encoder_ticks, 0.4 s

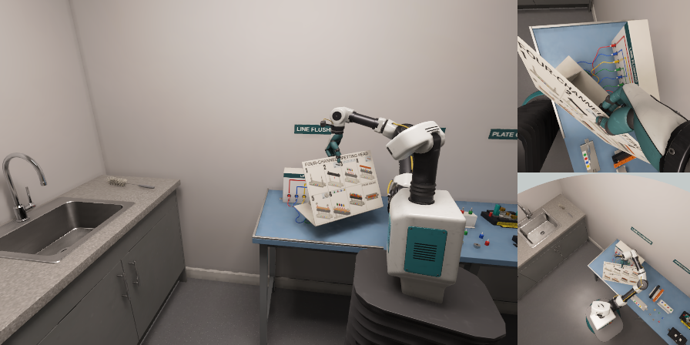R joints 13 122 79 -59 103 -153, 315 -446 351, -49 36 -79, 65 -46 -61, 0, tips 16 39 124, 23 52 125, 6 50 126, -12 47 120, -27 48 109. Torso joints 275. Base. Camera 194 844 746, 36 -87 -34, -92 -39 0
2191,3436,2952,1375,3218,303,0,16,39,124,23,52,125,6,50,126,-12,47,120,-27,48,109,275,0,0,2048

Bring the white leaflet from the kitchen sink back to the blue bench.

2179,3443,2945,1382,3214,298,0,17,72,107,20,36,117,5,42,121,-11,43,119,-27,49,110,275,-67,-4,1993
